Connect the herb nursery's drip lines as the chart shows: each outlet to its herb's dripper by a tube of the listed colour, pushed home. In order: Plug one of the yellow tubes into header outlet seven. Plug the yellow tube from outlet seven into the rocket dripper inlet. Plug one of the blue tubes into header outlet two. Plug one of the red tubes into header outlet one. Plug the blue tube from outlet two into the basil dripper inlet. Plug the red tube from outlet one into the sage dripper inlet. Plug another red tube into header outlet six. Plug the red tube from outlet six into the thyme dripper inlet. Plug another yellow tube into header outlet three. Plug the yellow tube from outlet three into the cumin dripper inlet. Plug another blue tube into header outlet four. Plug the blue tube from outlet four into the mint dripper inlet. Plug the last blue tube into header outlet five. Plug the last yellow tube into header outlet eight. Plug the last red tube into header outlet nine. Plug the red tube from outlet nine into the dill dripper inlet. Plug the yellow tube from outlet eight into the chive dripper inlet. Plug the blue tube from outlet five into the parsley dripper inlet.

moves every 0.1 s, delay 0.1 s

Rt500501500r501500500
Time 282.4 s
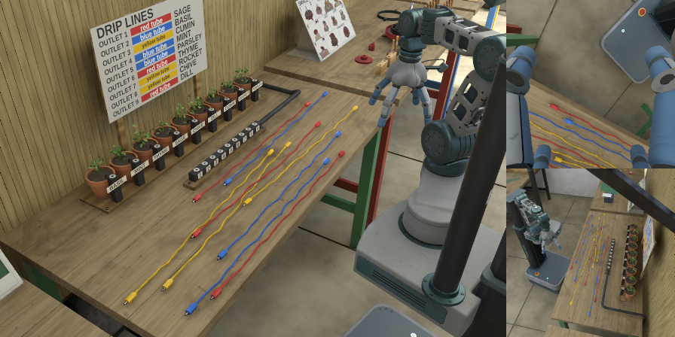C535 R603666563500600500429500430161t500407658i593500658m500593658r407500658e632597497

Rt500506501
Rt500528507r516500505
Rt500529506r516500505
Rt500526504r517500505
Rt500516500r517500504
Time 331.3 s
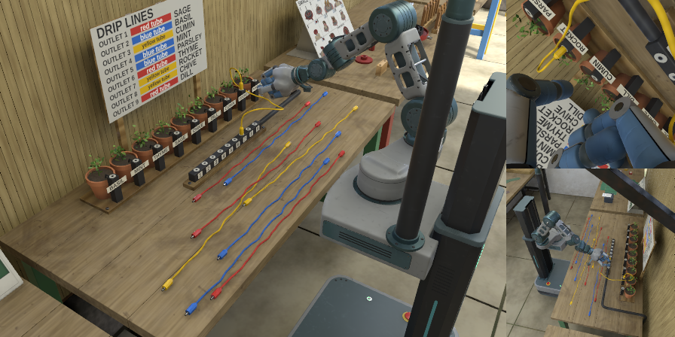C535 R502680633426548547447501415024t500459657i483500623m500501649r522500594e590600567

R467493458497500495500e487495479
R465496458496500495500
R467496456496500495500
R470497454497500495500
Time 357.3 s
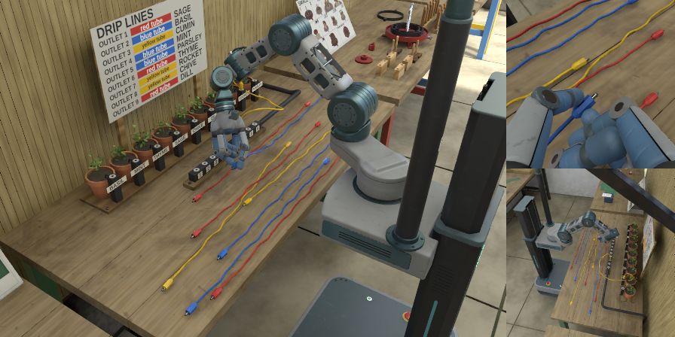C535 R481702553512581443410534528005t500475662i483500623m500499645r523500594e524611577

R505456508519483509500
R503467509519483510500e535480476
R501479510520482511500e535487479
R498488511520482511500
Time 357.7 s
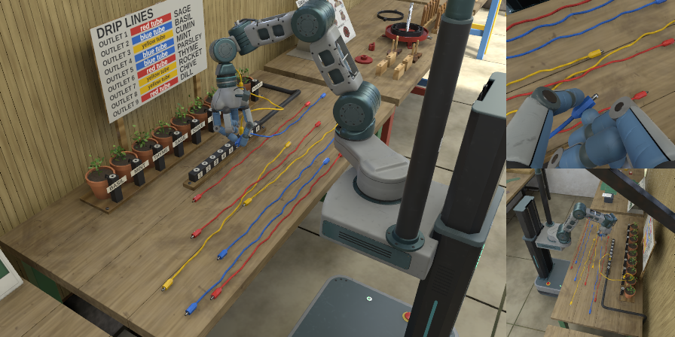C535 R483684557510594468402515512004t500476662i483500623m500499645r523500594e539599566

R496493511521482511500
R494496511521482511500
R493498511522482511500
R491500510522482511500
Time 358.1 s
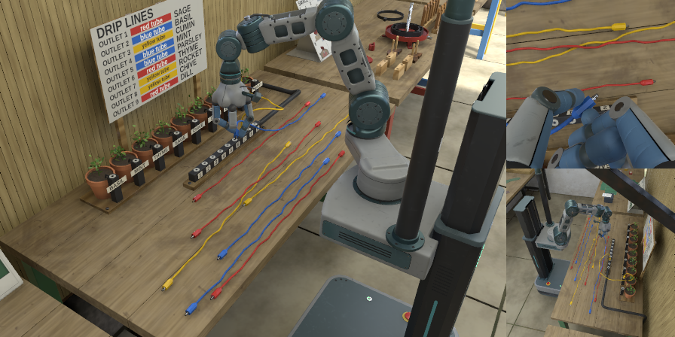C535 R481681563499600497401498487004t500476662i483500623m500499645r523500594e550595558

R489500509523482512500
R488501507523482512500
R487502505522482511500
R486503502522482511500
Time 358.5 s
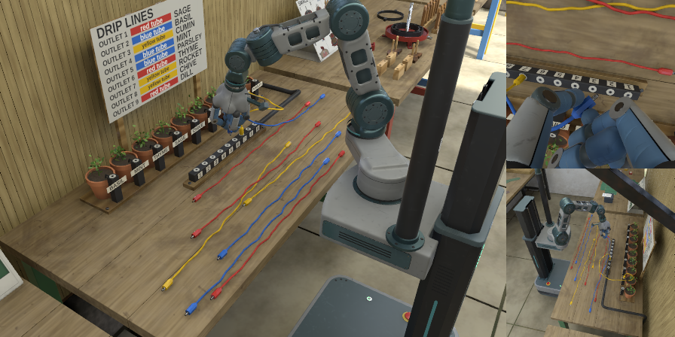C535 R476681567479595524409490460004t500476662i483500623m500499645r523500594e556593552

R486504499522482512500
R487505496521482512500
R487506493521482512500
R487509489521482511500
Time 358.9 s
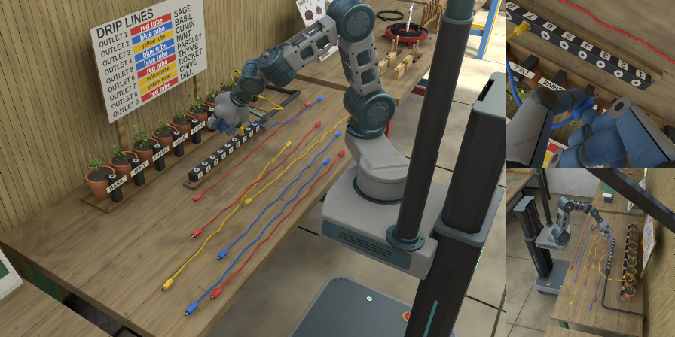C535 R470682568456579542424492436004t500476662i483500623m500499645r523500594e557592547

R487511486521482511500
R489512485520483511500
R492510487516486510500
R495507490511490506500
